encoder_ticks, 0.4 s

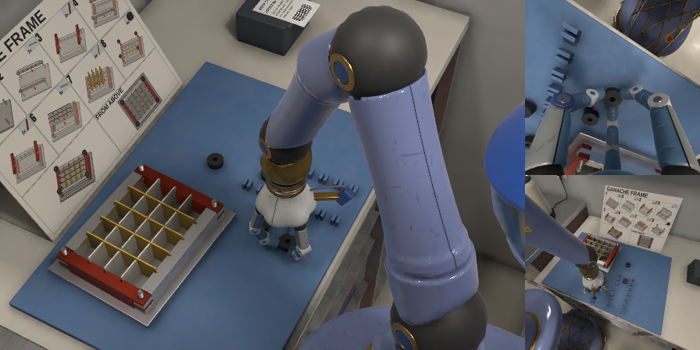R joints 27 22 -1 134 0 24 -119, 342 -155 831, -1 -1 -100, 0 100 -1, 23, tips 0 -21 146, 18 10 146, -16 9 145. Torso joints 503. Base. Camera 6 505 1912, 31 -55 -78, -88 -48 -2
2356,2293,2031,3577,2049,2324,699,23,0,-21,146,18,10,146,-16,9,145,503,0,0,2048

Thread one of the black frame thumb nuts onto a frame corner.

2357,2217,2058,3506,2039,2474,648,9,0,-15,144,9,5,142,-8,4,143,503,0,0,2048
